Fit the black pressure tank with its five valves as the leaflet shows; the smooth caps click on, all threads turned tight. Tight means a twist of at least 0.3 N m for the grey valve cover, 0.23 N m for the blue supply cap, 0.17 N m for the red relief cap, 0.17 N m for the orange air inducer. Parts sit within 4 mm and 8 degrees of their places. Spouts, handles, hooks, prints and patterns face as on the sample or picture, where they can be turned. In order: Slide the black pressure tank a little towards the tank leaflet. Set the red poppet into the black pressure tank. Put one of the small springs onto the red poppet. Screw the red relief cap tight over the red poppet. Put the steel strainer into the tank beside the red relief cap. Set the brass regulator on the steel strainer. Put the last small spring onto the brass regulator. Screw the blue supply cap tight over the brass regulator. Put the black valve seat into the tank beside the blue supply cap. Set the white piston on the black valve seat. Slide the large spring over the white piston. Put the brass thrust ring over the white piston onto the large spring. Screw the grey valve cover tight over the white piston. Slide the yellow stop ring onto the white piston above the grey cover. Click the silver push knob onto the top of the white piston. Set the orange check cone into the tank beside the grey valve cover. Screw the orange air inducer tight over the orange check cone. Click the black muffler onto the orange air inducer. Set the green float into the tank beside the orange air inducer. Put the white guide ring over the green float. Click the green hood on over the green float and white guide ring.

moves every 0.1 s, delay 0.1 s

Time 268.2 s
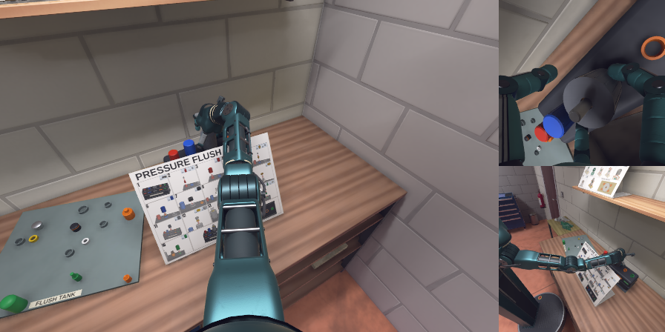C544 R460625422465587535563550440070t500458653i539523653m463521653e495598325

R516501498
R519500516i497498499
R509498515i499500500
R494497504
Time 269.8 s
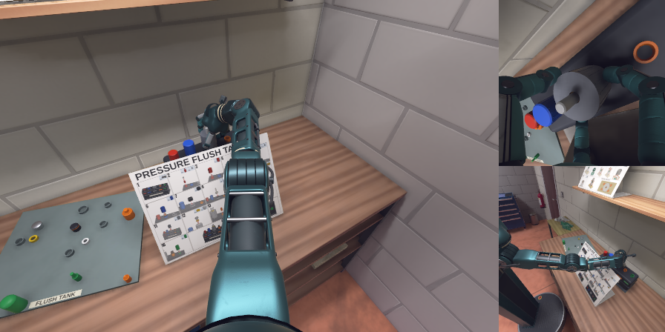C544 R462624423460587529570550449058t500464653i532518653m467519653e498582331

Rt500509497i488493495m515491495
Rt500516494i479488491m524486490
R500500500500505500500t500519493i475486489m526485489
R500499499500511500500
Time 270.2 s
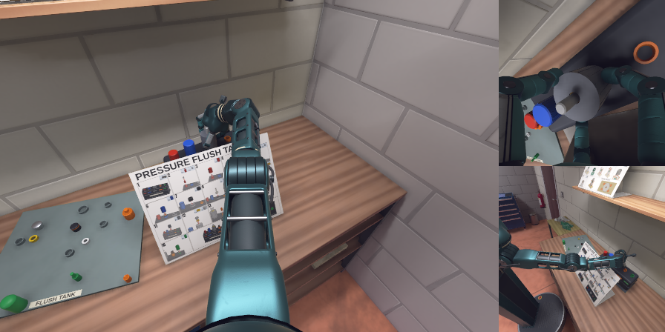C544 R462624423460587529570549449054t500466652i530517652m468518652e498582331

R500499498501515501500t500517494i476487490
R500499499501517501500i476487490
R500499498501519501500i476487490
R499499498501520501500
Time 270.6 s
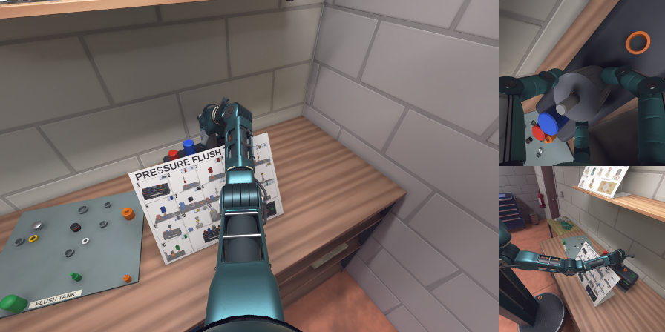C544 R462625422468587537558549435053t500467652i530517652m469518652e495597326

R499499499501521501500
R499498499501521501500
R499498499501518501500
R499498499501511501500
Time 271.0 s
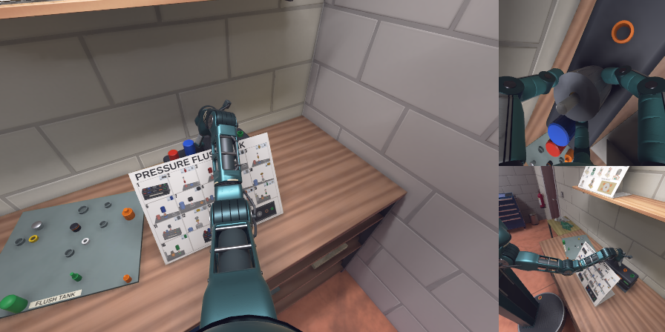C544 R462625423481587546535550421053t500467652i530517652m469518652e488606321

R500498499
Ri475487489m525486490
Ri475487489m525487490
Rt500511497i483492495m517491495
Rt500503499i496498499m504498499
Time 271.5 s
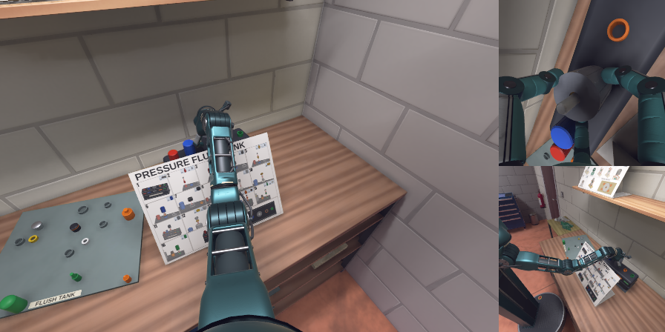C544 R462625422482587546533550420053t500467652i530517652m469518652e488606320

R500499499500503501500t500499500i501500500m499500500
Rt500499500i501501500
Rt500498500i501501500m499501500
Rt500498500i501501500m498501500
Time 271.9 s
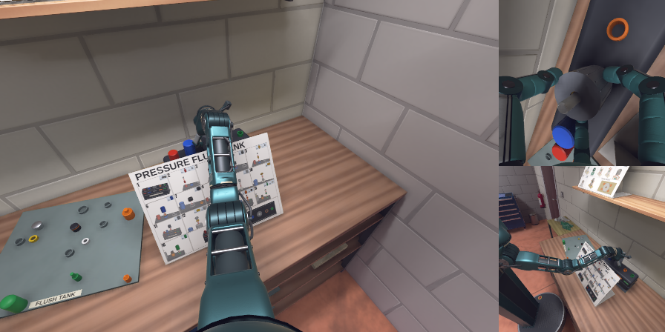C544 R462624423482587546531550419058t500464652i533519653m467519652e487607320

R500500499500501500500t500492500i505503500m494503500
R500500500500501500500t500492500i506504500
hold
hold
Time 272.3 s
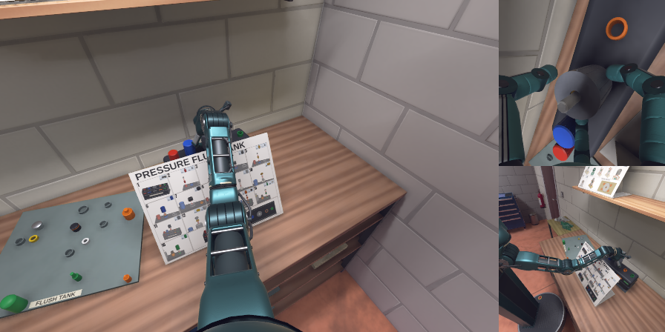C544 R462624423483587547530550419071t500456652i538522653m462522652e487607320

hold
Rt500498501
R500498499500501500500
R500490499t500499500m499501500
R500479500
